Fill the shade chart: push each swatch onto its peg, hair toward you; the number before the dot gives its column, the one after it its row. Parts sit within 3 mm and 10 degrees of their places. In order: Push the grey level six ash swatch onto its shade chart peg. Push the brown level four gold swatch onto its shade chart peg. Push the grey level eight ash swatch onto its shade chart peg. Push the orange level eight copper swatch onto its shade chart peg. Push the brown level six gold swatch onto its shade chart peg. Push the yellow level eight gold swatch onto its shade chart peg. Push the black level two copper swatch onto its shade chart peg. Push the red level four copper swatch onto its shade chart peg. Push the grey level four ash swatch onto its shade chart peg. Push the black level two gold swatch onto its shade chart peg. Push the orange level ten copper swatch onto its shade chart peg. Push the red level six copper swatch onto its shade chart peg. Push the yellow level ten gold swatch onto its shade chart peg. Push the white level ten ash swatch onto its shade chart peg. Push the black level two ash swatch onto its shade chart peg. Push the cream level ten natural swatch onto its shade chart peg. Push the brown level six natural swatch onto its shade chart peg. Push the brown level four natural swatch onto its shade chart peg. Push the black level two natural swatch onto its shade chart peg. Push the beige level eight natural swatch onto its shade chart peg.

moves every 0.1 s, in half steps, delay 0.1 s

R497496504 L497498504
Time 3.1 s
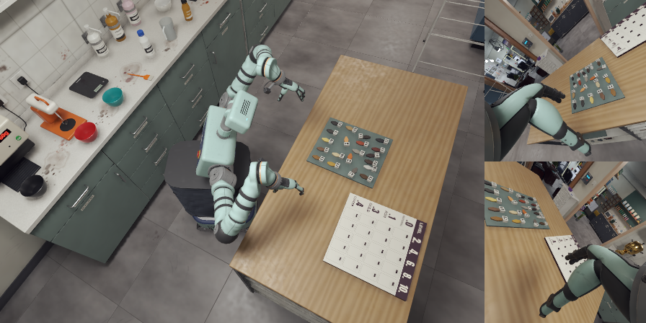C559 R511773378500600500600500495080t513490603i518589604m503590605e450780342 L521757480500600500400500505081t513510603i518411604m503410605e486748547

R495492503 L495492503
R493482503e498486502 L493482503e488482500
R491470503500500498500e492472501 L491470503500500498500e477464504
R489458502e486458500 L489460502e475452504
R491452503e488448502 L491454503e477448502
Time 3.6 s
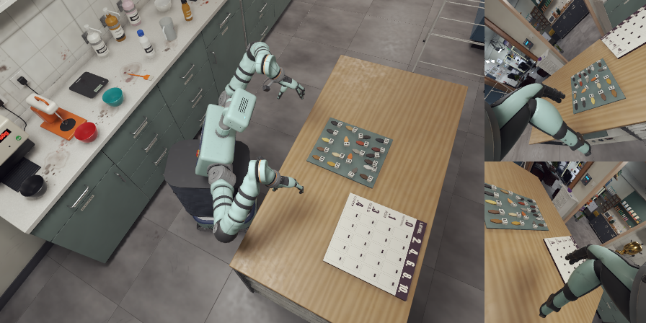C559 R510767378501600501600499495080t513490603i518589604m503590605e448774342 L520751481501600500400501505081t513510603i518411604m503410605e481741547

R495446503498500500500e489442504 L495448503498500498500e478446498
R500446502e491444505 L498448502e480448497
R500450502e491448503 L500452502e485452495
R500458502500500498500e488452502 L500458502e488454498
R497460504e488454500 L499460504e490456498
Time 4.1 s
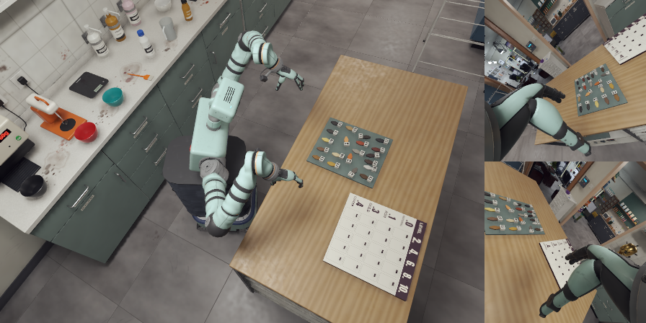C559 R510754378501600500600499495080t513490603i518589604m503590605e445759343 L519738480501600500400501505081t513510603i518411604m503410605e475726547

R497456504e489452502 L497458504e490456498
R497454504e491450505 L498456502e490456496
R497458504e491452503 L500460502e490458496
R500458502e493454503 L500460502500500500500e490458496
R500460502e493454503 L499460504e492458497
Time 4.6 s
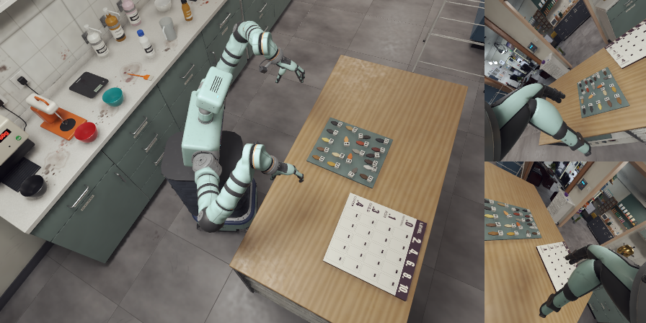C559 R510743378501600500600499495080t513490603i518589604m503590605e442746344 L519726480501600500400501505081t513510603i518411604m503410605e471713546

R500460502e493454503 L499460504e492458497
R500458502e495454503 L497458504e492458497
R497458504e497454504 L499460504e493460495
R499458504500500500500e497456504 L500460502e495460495
R500460502e497456504 L500460502e495460495
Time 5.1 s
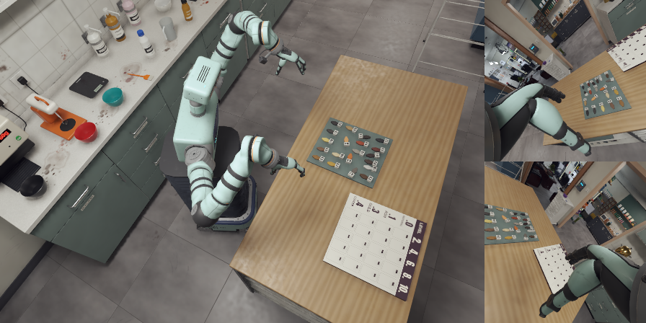C559 R510732378501600500600499495080t513490603i518589604m503590605e440734345 L519716481501600500400501505081t513510603i518411604m503410605e468702545

R500458502e497454504 L502458502500500502500e493458493
R499458504500500500500e499456504 L500460502e495460493
R499458504e501456504 L500460502e497462495
R502462502500500502500e499458504 L501464504e496462497
R502472502e496462501 L501472504e498464502
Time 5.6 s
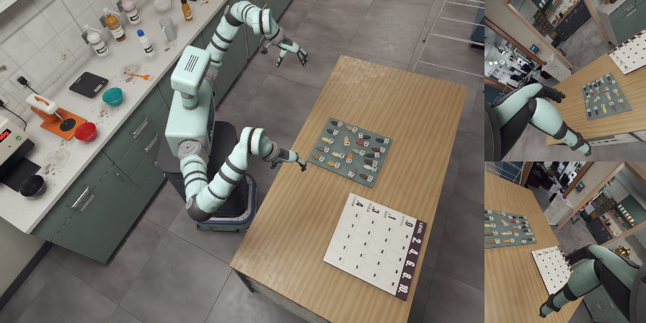C559 R511721378500600500600500495080t513490603i518589604m503590605e439722346 L520705481500600500400500505081t513510603i518411604m503410605e466690544

R500482502e498478500 L500482502e502478500
R500492502 L500494502e504494499
hold
hold
L497494504
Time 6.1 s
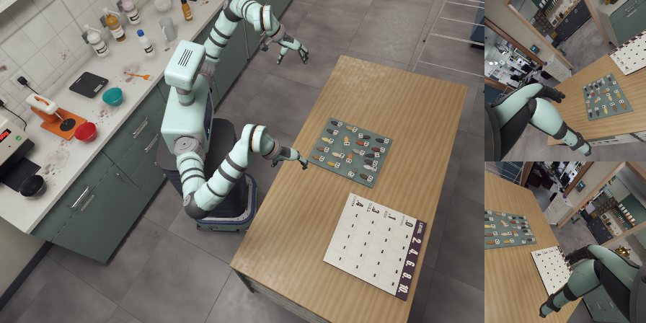C559 R512720378500600500600500495080t513490603i518589604m503590605e438719345 L521704480500600500400500505081t513510603i518411604m503410605e466688544

hold
hold
B500500496
B501500490
B502500482
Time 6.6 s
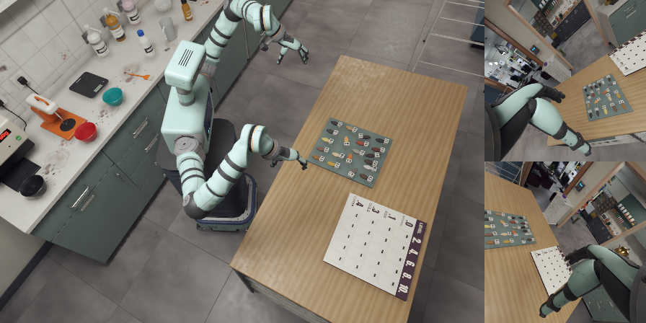C559 R510720377500600500600500493080t513490603i518589604m503590605e437719345 L521704479500600500400500507081t513510603i518411604m503410605e467688544

B503500475
B503501468
L498496502 B504501461
B504500455
B505500449
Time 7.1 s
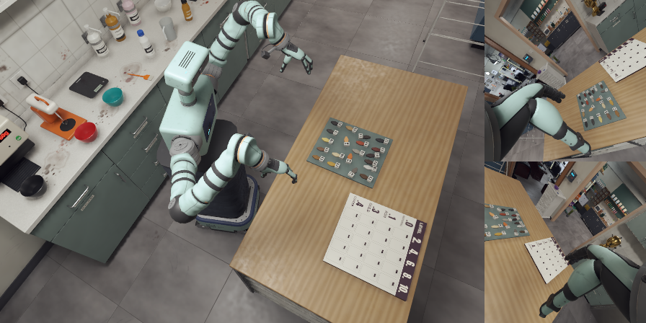C559 R499720364500600500598500480080t513490603i518589604m503590605e422719342 L523704464500600500402500520081t513510603i518411604m503410605e478688535

B506500443
B506501438
B506501433
B507500429
B508500425
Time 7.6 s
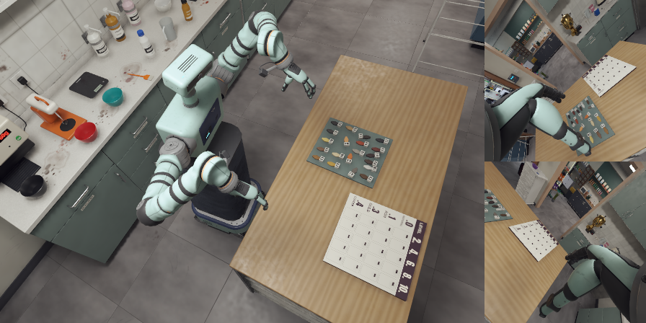C559 R474720344500600500590500457080t513490603i518589604m503590605e394719342 L522704435500600500410500543081t513510603i518411604m503410605e495688515

B508501422
B508501420
B508500419
B508500418
B508500417
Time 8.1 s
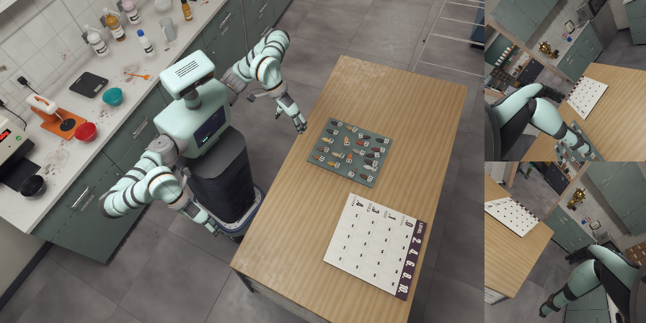C559 R437720329500600500573500432080t513490603i518589604m503590605e359719351 L510704401500600500427500568081t513510603i518411604m503410605e509688485

B508500418
B508501419
B508501420
B508500422
B507500426
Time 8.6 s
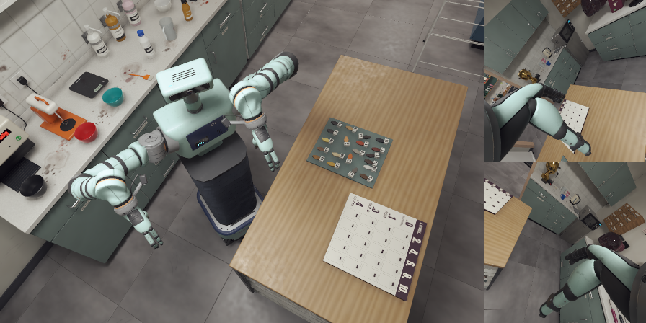C559 R396720326500600500549500413080t513490603i518589604m503590605e330719371 L488704373500600500451500587081t513510603i518411604m503410605e513688453

B507501430
B507501433
B506500438
B505500444
B505500449
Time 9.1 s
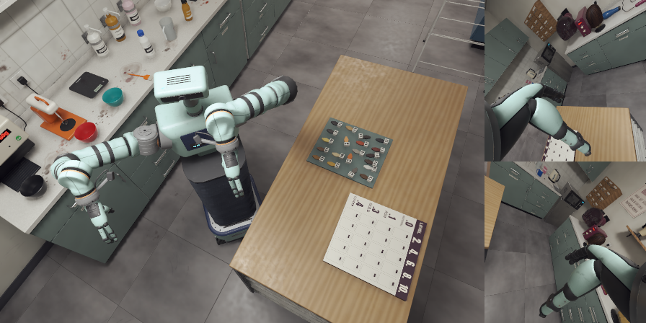C559 R365720333500600500526500403080t513490603i518589604m503590605e311719392 L465704355500600500474500597081t513510603i518411604m503410605e509688427

B505501454
B504501461
B503500468
B502500475
B502500482
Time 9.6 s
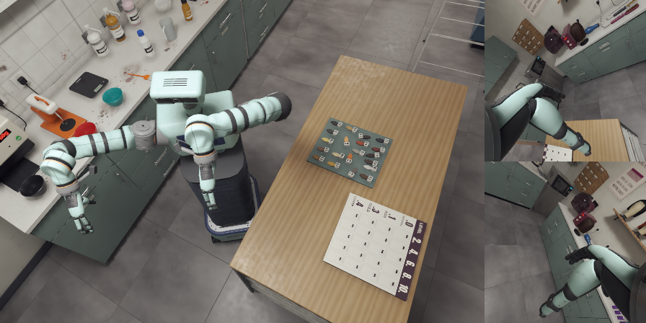C559 R348720340500600500512500401080t513490603i518589604m503590605e303719406 L450704348500600500488500599081t513510603i518411604m503410605e504688413

B501500490
B500500495
B501502491
B502505479
B503507465
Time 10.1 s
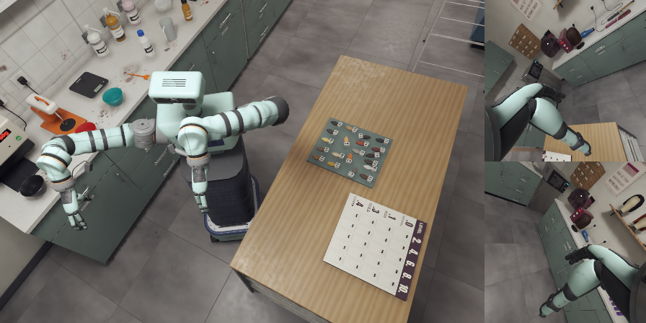C559 R343720343500600500507500400080t513490603i518589604m503590605e301719412 L445704346500600500493500600081t513510603i518411604m503410605e503688408

B505509453
B506511443
B507513435
B507514429
B508514426
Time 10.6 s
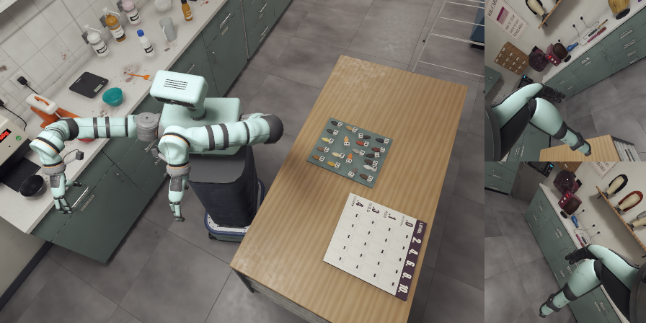C559 R325720360500600500485500401080t513490603i518589604m503590605e300719436 L426704340500600500515500599081t513510603i518411604m503410605e495688388

B508514426
B507513429
B507512435
B506511442
B505510452
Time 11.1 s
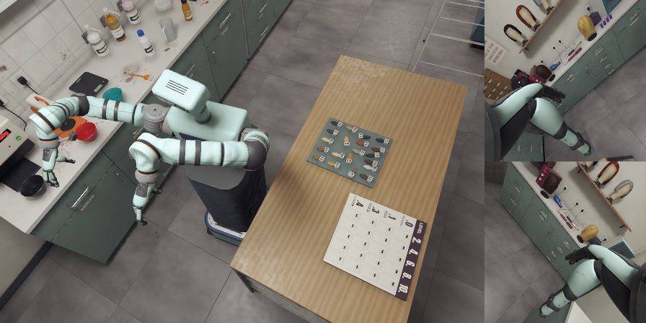C559 R310720384500600500460500408080t513490603i518589604m503590605e305719465 L402704339500600500540500592081t513510603i518411604m503410605e481688368

B503507464
B502505476
B501502489
hold
hold
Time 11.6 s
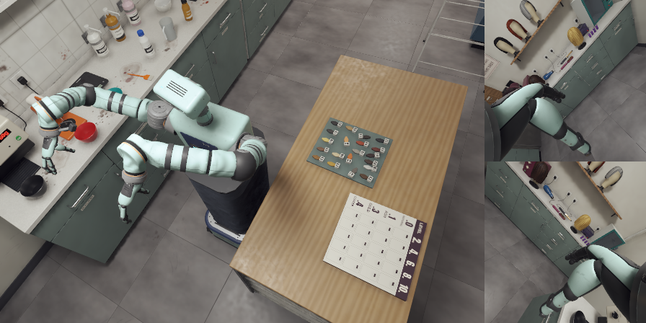C559 R307720393500600500453500412080t513490603i518589604m503590605e308719473 L395704340500600500547500588081t513510603i518411604m503410605e476688362

hold
hold
hold
hold
Li499500500m500504500
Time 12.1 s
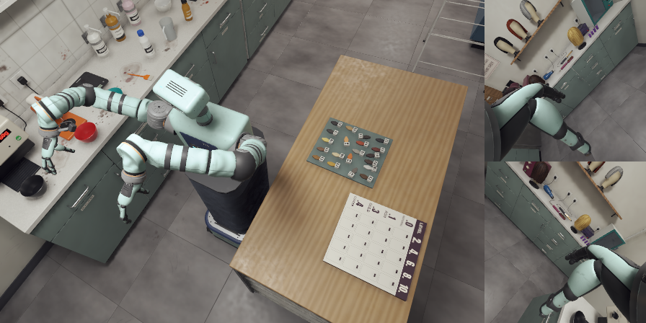C559 R307720392500600500453500412080t513490603i518589604m503590605e308719473 L395704340500600500547500588081t513510603i518411604m503410605e476688362

Li498500500m500524497
Li496500500m501545480
Li496500500m501544466
Lm501526463
Lm500509477
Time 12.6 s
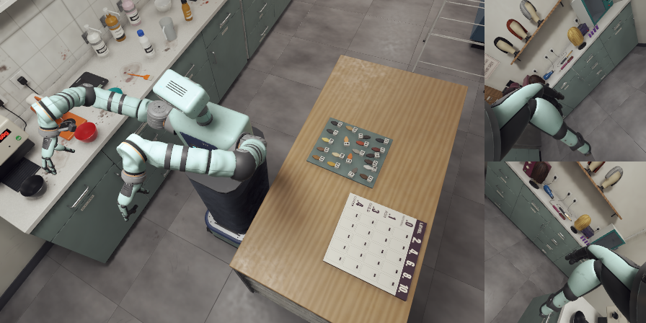C559 R307720393500600500453500412080t513490603i518589604m503590605e308719473 L395704340500600500547500588062t513510603i514412604m504461573e476688362

Lm501502490
Lm500501496
hold
hold
L502504500502502500500
L500512500506506499500
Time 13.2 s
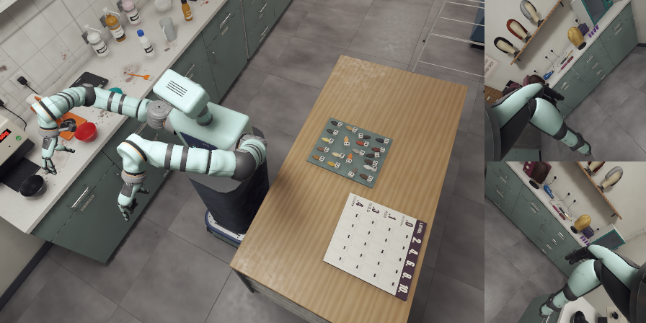C559 R307720393500600500453500412080t513490603i518589604m503590605e308719473 L395704340500600500548500588060t513511603i513412604m505463562e476688362

L498520500509510497500
L498528500511514498500
L496534501512518498500e497530467
L496538501516520499500e496538463
L498544502520522501500e498542461
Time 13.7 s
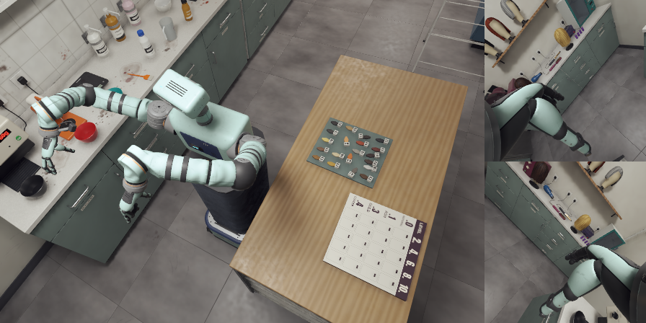C559 R307720393500600500453500412080t513490603i518589604m503590605e308719473 L393713341503599511560489580060t513511603i513412604m505463562e476694355

L498550502522524502500e503548460
L500552502522528504500e503552458
L503554505525530506500e508562455
L508554503527530509500e510570455
L510554502527530511500e511576457
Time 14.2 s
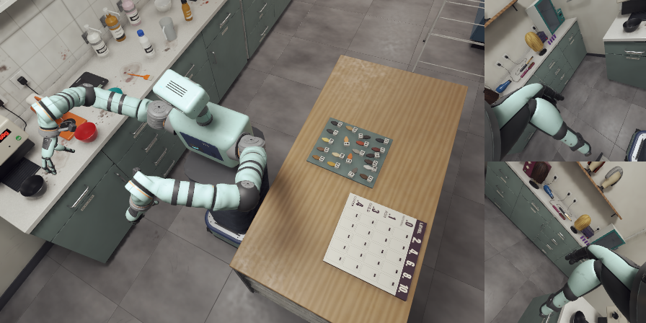C559 R307720393500600500453500412080t513490603i518589604m503590605e308719473 L393728342505595532579477557060t513511603i513412604m505463562e478710344

L514554500528530515500e517582460
L520550499527530521500e528590464
L527548496526530525500e532596469
L534548493528526529500e535604475
L540546489525522533500e545604485
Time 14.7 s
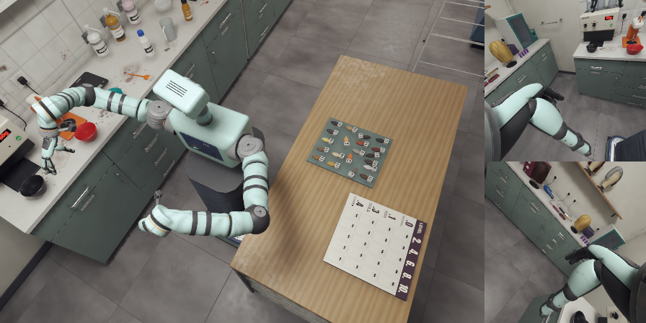C559 R307720392500600500453500412080t513490603i518589604m503590605e308719473 L398742341499584554595484527060t513511603i513412604m505463562e486735335

L549544486523518534500e550602494
L556542483520514538500e558602506
L563542478515508541500e564602517
L571542475511502540500e568598528
L579542475508498540500e571590538
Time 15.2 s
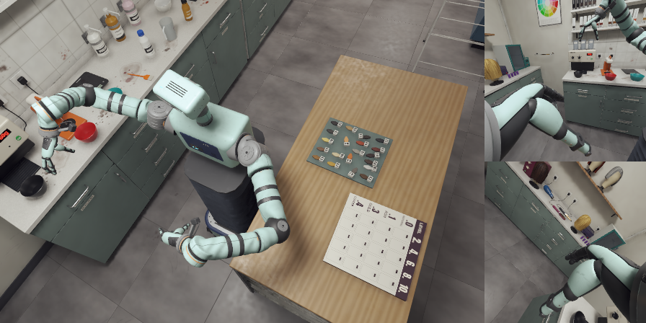C559 R307720392500600500453500412080t513490603i518589604m503590605e308719473 L413754336476570567597517517060t513511603i513412604m505463562e504762337

L585542476502492539500e577584551
L593540477498486538500e581574562
L599540480492482533500e583562573
L602540487485480528500e582546579
L603546503470484521500e581532587
